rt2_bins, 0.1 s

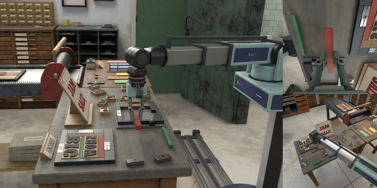R 723 279 943, 0 1 -100, 100 1 0, 20. Camera 861 1327 1395, -14 -94 -32, -99 14 3

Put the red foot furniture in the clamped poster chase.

0 121 112 128 129 128 128 228
